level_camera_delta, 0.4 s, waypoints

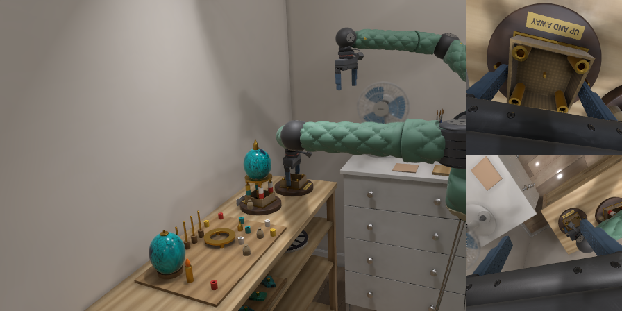R 486 316 1916, 0 100 0, -74 0 -67, 110. L 229 771 1981, 0 100 0, -49 -1 -87, 110. Base. Camera 1644, -3 30 95, 100 9 0

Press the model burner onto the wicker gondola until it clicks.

R500500500500500500500 L498450469500500500500 B500499500
